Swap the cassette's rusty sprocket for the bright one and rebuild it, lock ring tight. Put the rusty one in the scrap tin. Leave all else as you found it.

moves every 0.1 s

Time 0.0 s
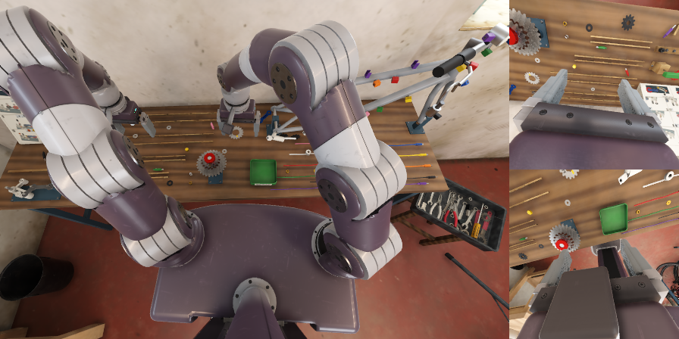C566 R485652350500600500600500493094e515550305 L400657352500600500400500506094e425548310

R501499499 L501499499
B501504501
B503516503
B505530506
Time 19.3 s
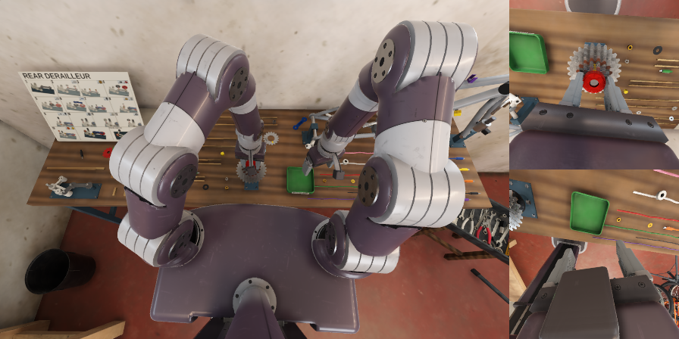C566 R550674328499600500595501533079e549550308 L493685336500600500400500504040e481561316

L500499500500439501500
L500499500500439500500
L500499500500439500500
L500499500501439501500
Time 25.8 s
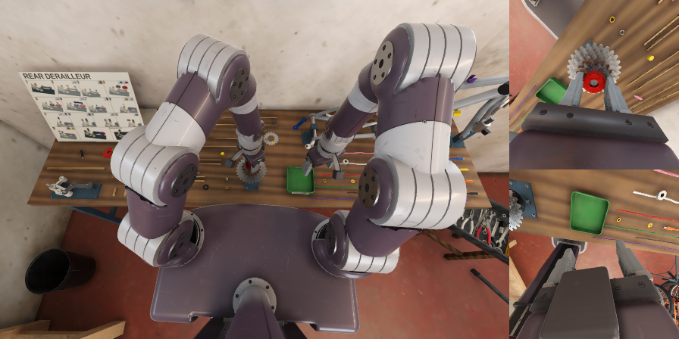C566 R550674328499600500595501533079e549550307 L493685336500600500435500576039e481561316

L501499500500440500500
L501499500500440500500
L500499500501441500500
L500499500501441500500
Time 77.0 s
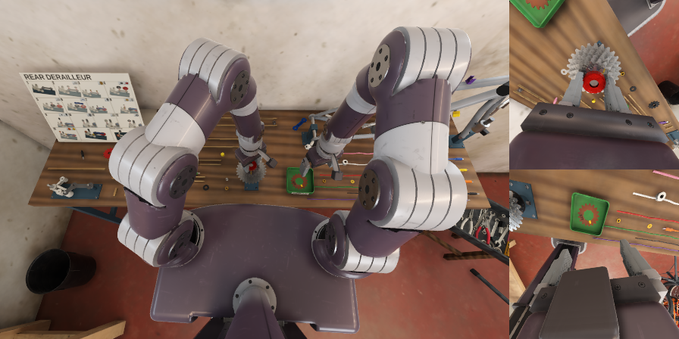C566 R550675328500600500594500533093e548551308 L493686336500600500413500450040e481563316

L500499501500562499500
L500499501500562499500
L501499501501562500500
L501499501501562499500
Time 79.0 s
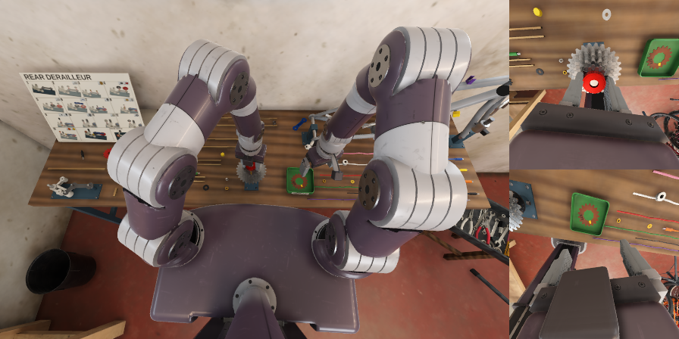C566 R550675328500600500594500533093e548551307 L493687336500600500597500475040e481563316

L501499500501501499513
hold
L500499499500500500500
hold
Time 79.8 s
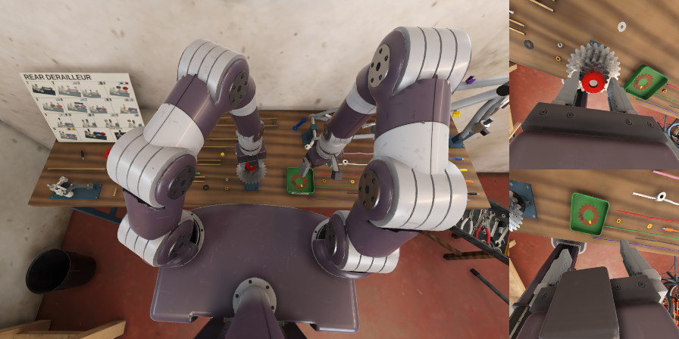C566 R550675328500600500594500533093e548551307 L493686336500600500595500530053e481563316

L500500499500440500500
L500500499500440500500
L500499499500440500500
L499499499500440500500
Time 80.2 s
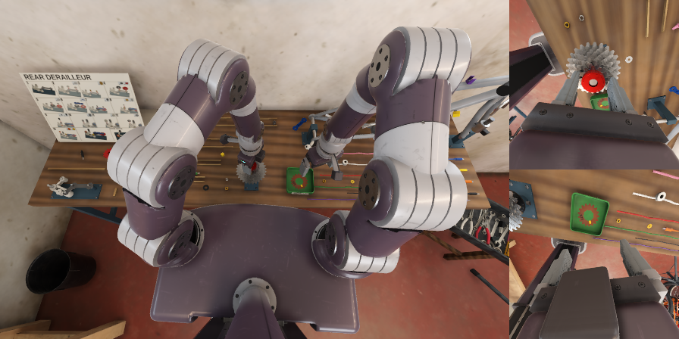C566 R550675328500600500594500533093e548551307 L494686336500600500537500593053e481563316

L499499499500440500500
L499499499500441500500
L500499499500441500500
L500499499499440500500
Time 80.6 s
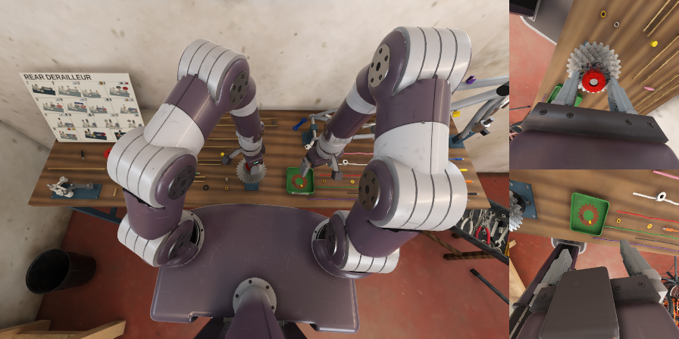C566 R550675328500600500594500533093e548551307 L494686336500600501453500588053e481563315

L500499499499440500500
L499500499500440500500
L499500499500440500500
L500499499500440500500
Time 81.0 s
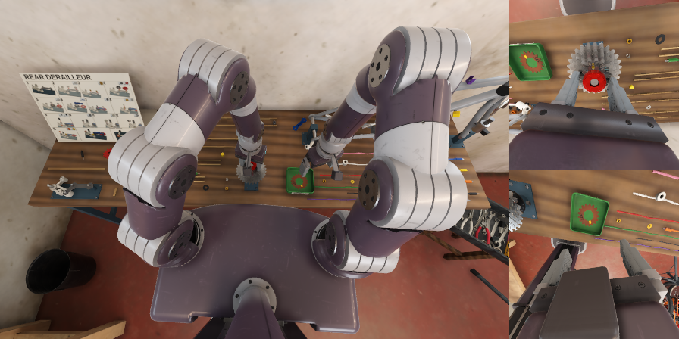C566 R550675328500600500594500533093e548551307 L493687336500600500402500519053e481563316

L500499499500441500500
L499499499500441500500
L499500499500440500500
L500499499500440500500
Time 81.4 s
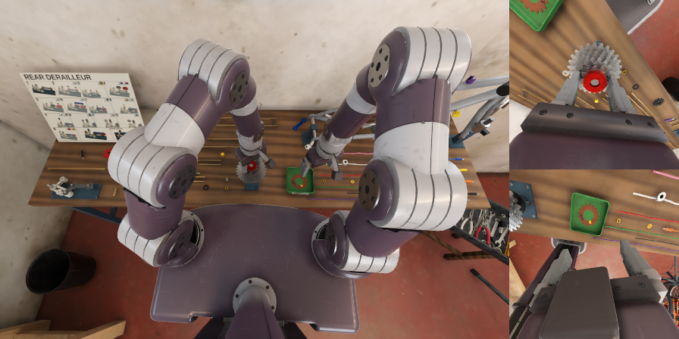C566 R550675328500600500594500533093e548551307 L493687336500600500423500436053e481563316

L500499499500440500500
L500499499500440500500
L499500499501440500500
L499500499501441500500
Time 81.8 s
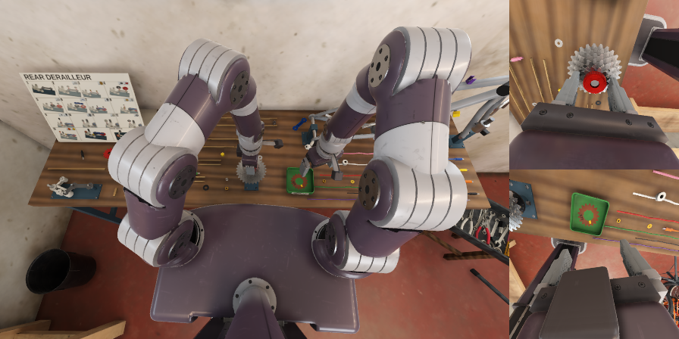C566 R550675328500600500594500533093e548551307 L494687336500600500500500400053e481563316

L499499499500454500500
L500499499500477500500
hold
L500499499500500500500
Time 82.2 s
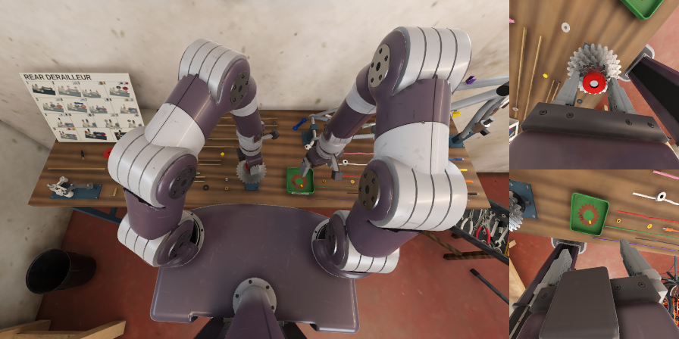C566 R550675328500600500594500533093e548551307 L494687336500600500531500405053e481563316

L499499499
hold
L499499499500500500474
hold
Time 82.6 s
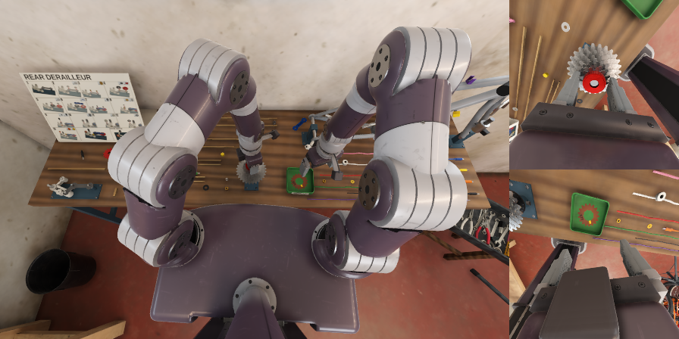C566 R550675328500600500594500533093e548551307 L493686336500600500531500405040e481563316

L500499499501513499500
L500500500501537499500
L500500500500554500500
L500500500501559500500
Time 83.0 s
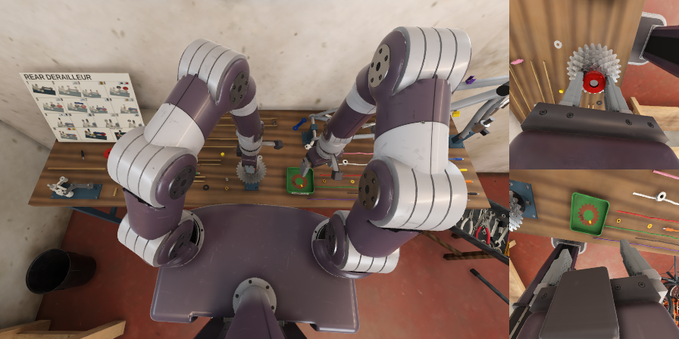C566 R550675328500600500594500533093e548551308 L494686336500600500475500403040e481563316

L500500500501560500500
L500500500500560500500
L500500501501560500500
L500500501501560500500
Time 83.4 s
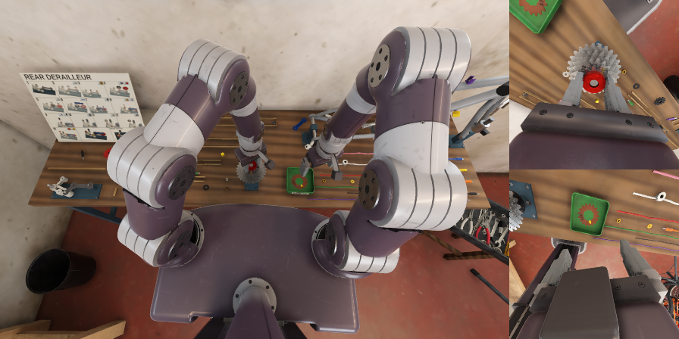C566 R550675328500600500594500533093e548551308 L493686336500600500410500457040e481563316

L500500501500560500500
L500500501500560499500
L501500501501560499500
L501500501501560499500
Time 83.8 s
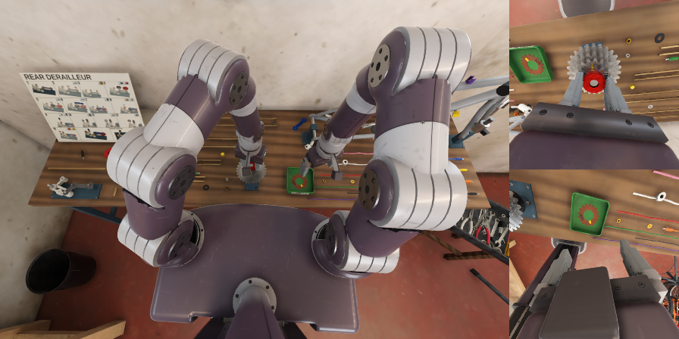C566 R550675328500600500594500533093e548551308 L493687336500600500410500543040e481563316

L501500501501560499500
L501500501501560499500
L501500501501560499500
L501500501500560500500
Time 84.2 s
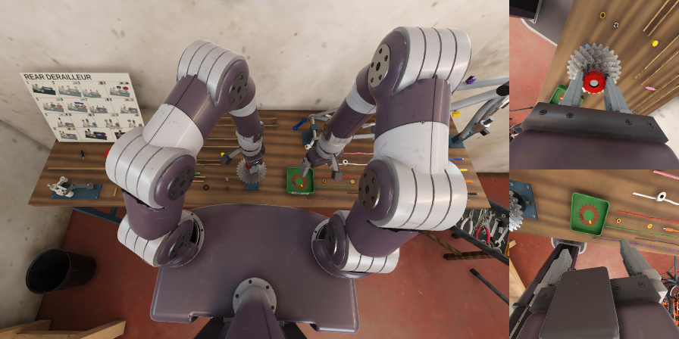C566 R550675328500600500594500533093e548551308 L493687336500600500475500597040e481563316

L501500500500560500500
L501500500500560499500
L501500500500560499500
L501500500501560500500
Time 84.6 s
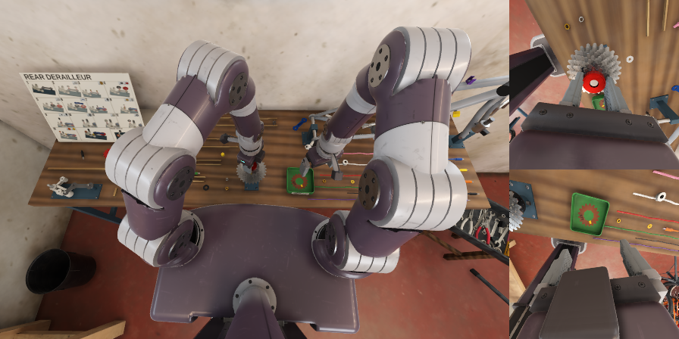C566 R550675328500600500594500533093e548551307 L493687336500600500559500581040e481563315

L501500500501560500500
L501499500500560499500
L501499500500560499500
L501499499501560500500
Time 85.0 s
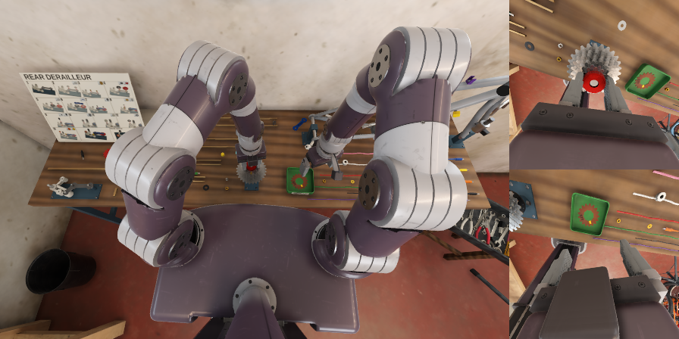C566 R550675328500600500594500533093e548551307 L493687336500600499599500517040e481563315

L501499499501547499500
L501499499500523499500
hold
hold
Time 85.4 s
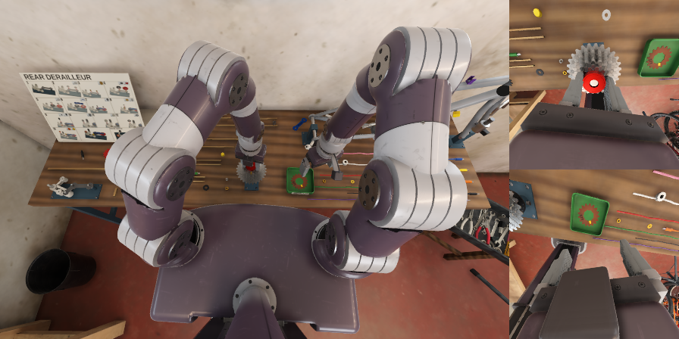C566 R550675328500600500594500533093e548551307 L494687336500600500597500475040e481563315

L501499499500500500513
hold
L500500499
hold
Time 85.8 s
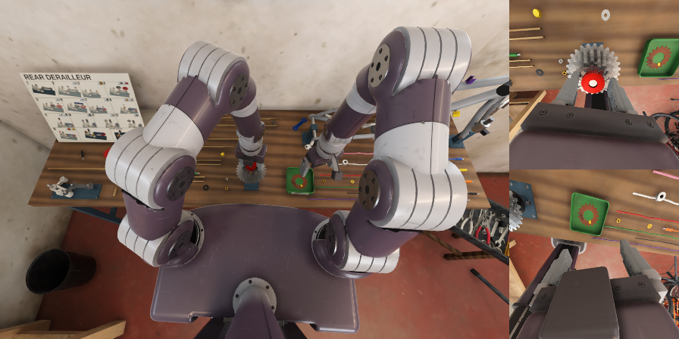C566 R550675328500600500594500533093e548551307 L494687336500600500597500474053e481563315

L499499499500496499500
L499499499500475499500
L499499499500453500500
L499500499500442500500
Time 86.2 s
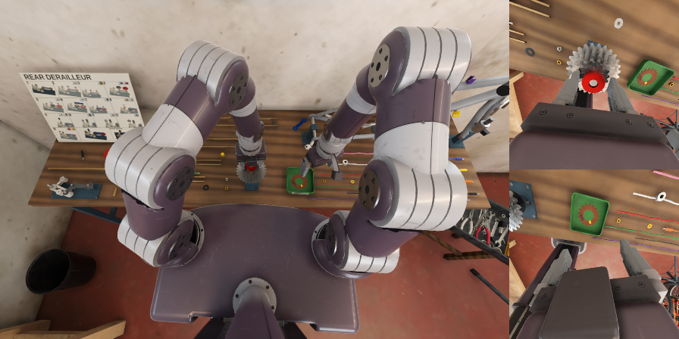C566 R550675328500600500594500533093e548551307 L494687336500600500600500509053e481563315

L500500499500440500500
L500499499500441500500
L499499499500441500500
L499499499500440500500
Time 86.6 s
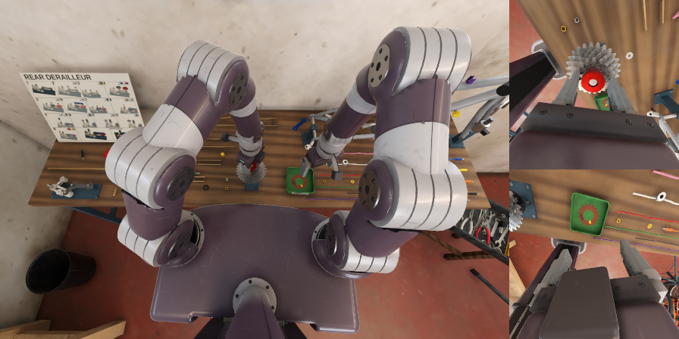C566 R550675328500600500594500533093e548551307 L493687336501600501547499588053e481563315

L499499499499440500500
L500499499499440500500
L500500499500440500500
L500500499500440500500
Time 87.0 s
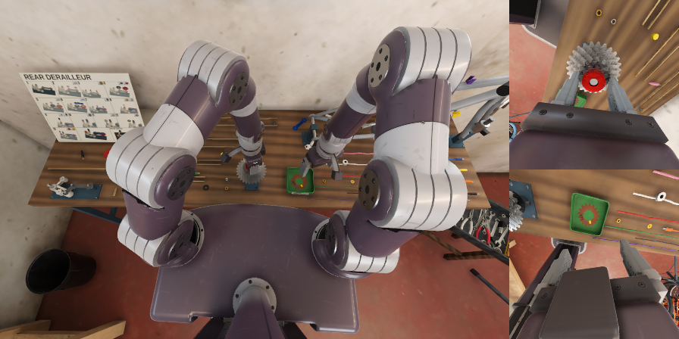C566 R550675328500600500594500533093e548551307 L494687336500600500472500596053e481563315

L499499499500441500500
L499499499500441500500
L499499499500440500500
L500499499500440500500
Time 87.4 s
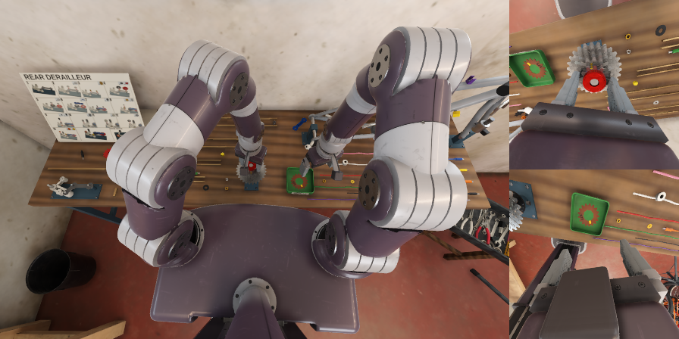C566 R550675328500600500594500533093e548551307 L493687336500600500404500529053e481563315

L500499499500440499500
L500499499500440499500
L499500499500440500500
L499500499500440500500
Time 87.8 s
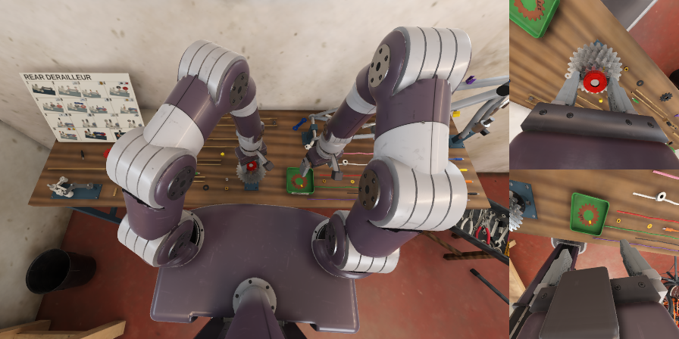C566 R550675328500600500594500533093e548551307 L494687336500600500417500445053e481563315

L500499499500440500500
L500499499500441500500
L500499499500441499500
L499499499500440499500
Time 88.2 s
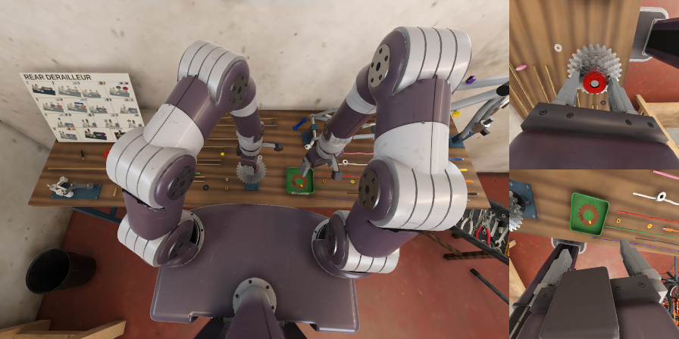C566 R550675328500600500594500533093e548551307 L494687336500600500478500402053e481563315

L499499499500444500500
L499500499500465500500
L500500499500487500500
hold
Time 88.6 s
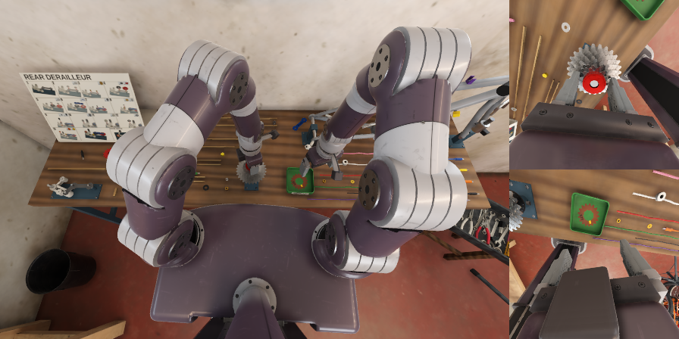C566 R550675328500600500594500533093e548551307 L494687336500600500532500405053e481563315

hold
L499499499500501500474
L499499499500504500500
L499499499501524500500
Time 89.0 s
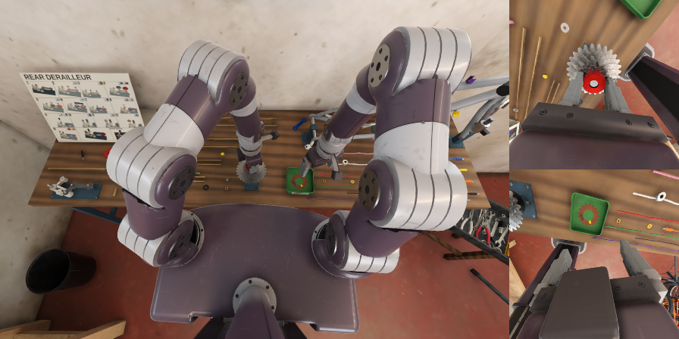C566 R550675328500600500594500533093e548551307 L494687336500600500526500403040e481563316

L499499500501547500500
L499499500500558500500
L499499500500560500500
L499499500501560500500
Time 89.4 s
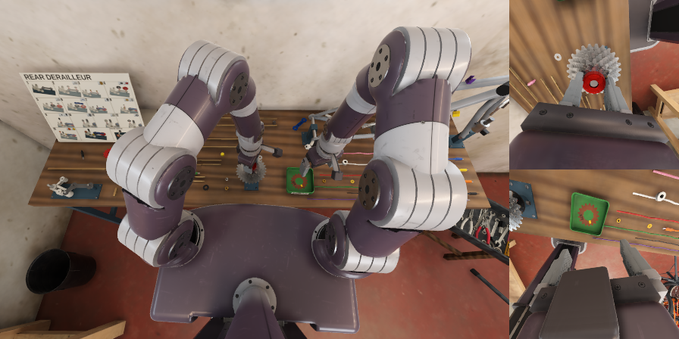C566 R550675328500600500594500533093e548551308 L493687336500600500446500416040e481563316

L499499501501560500500
L500499501500559500500
L500499501500559500500
L500499501501560500500
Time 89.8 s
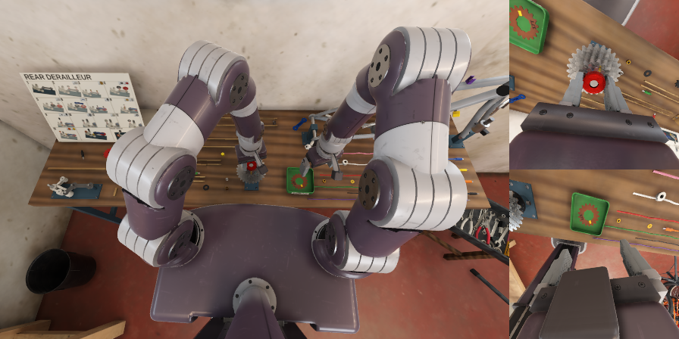C566 R550675328500600500594500533093e548551308 L494687336500600500401500488040e481563316

L500499501501560500500
L500499501501560500500
L501499501501560500500
L501499501500560500500
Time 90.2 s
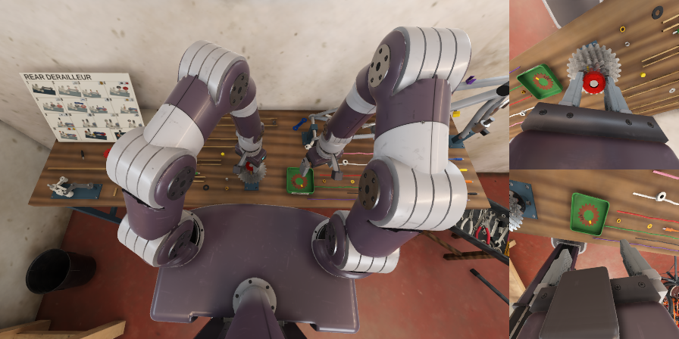C566 R550675328500600500594500533093e548551308 L493687336500600500427500569040e481563315

L501499501500559500500
L501499501501559499500
L502499501500560499500
L502499501500560500500
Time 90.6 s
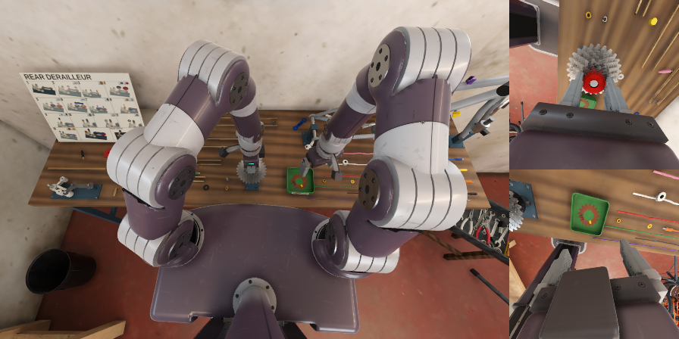C566 R550675328500600500594500533093e548551307 L493687336500600500495500600040e481563316

L502499500500560500500
L502499500500560499500
L502499500500559499500
L502499499500555500500
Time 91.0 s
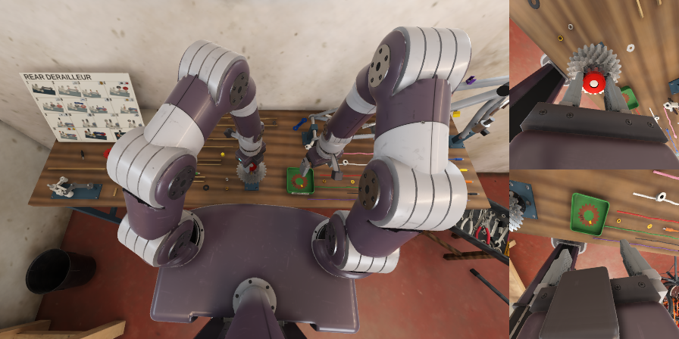C566 R550675328500600500594500533093e548551307 L493687336500600500580500560040e481563315

L501499499500551500500
L501499499500547500500
L501498499500543499500
L501499500500539499500
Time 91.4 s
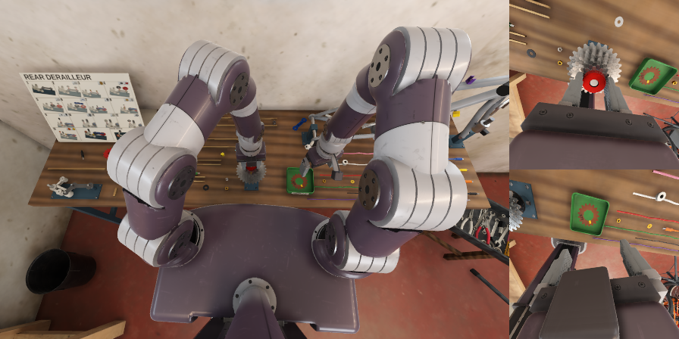C566 R550675328500600500594500533093e548551307 L493687336500600500600500499040e481563316

L500499500501534500500
L501499500501521500500
hold
hold
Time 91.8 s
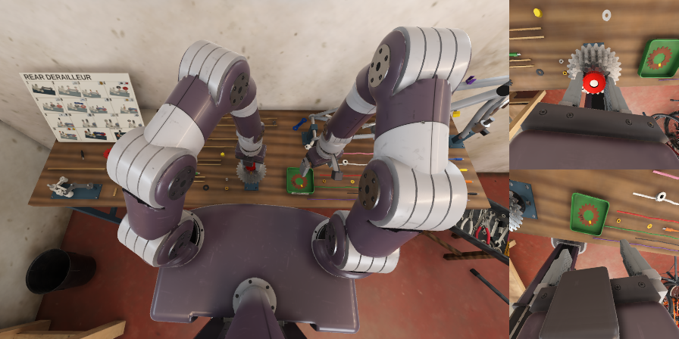C566 R550675328500600500594500533093e548551307 L493687336500600500597500475040e481563315

hold
L500499499500501500520
hold
L500499499
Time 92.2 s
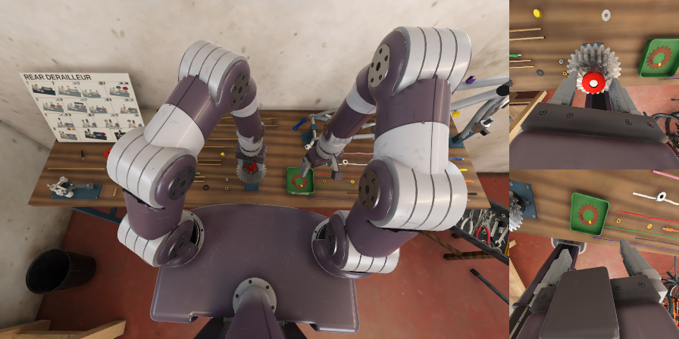C566 R550675328500600500594500533093e548551307 L493687336499600500597501474060e481563315

hold
L499495499
L499487499
L496477497500494499504
